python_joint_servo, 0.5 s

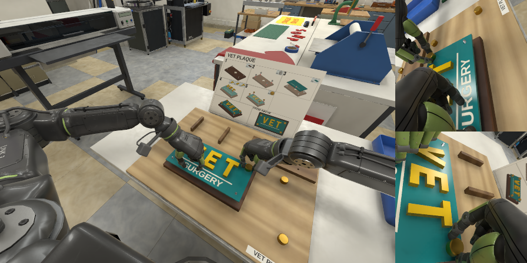R joints 86 33 -94 113 62 -54 37, 442 -3 74, 1 0 -100, 63 77 1, 2, tips 3 35 125, 28 58 126, 7 45 75, -10 41 67, -22 40 61. L joints 70 68 -77 123 98 -55 -31, 364 175 71, 1 -1 -100, -19 98 -1, 19, tips 15 -23 124, 15 -72 125, 6 -43 74, -10 -40 66, -21 -39 59. Torso joints 408. Base. Camera 94 33 531, 65 29 -70, 40 -92 0
right.servo_j([1.493, 0.584, -1.643, 1.970, 1.087, -0.938, 0.647])
right.gripper.move(0.002)
right.move_thumb(0.003, 0.035, 0.125)
right.move_index(0.028, 0.058, 0.126)
right.move_middle(0.007, 0.045, 0.075)
right.move_ring(-0.010, 0.041, 0.067)
right.move_little(-0.022, 0.040, 0.061)
left.servo_j([1.221, 1.191, -1.347, 2.146, 1.718, -0.967, -0.543])
left.gripper.move(0.019)
left.move_thumb(0.015, -0.023, 0.124)
left.move_index(0.015, -0.072, 0.125)
left.move_middle(0.006, -0.043, 0.074)
left.move_ring(-0.010, -0.040, 0.066)
left.move_little(-0.021, -0.039, 0.059)
torso.move(0.408)
base.move(0.000, 0.000, 0.000)

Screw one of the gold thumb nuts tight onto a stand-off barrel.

right.servo_j([1.494, 0.583, -1.643, 1.967, 1.090, -0.938, 0.644])
right.gripper.move(0.000)
right.move_thumb(0.017, 0.039, 0.122)
right.move_index(0.019, 0.053, 0.123)
left.servo_j([1.201, 1.186, -1.365, 2.137, 1.697, -0.957, -0.549])
left.gripper.move(0.033)
left.move_thumb(0.015, -0.015, 0.125)
left.move_index(0.014, -0.080, 0.126)
left.move_middle(0.006, -0.043, 0.075)
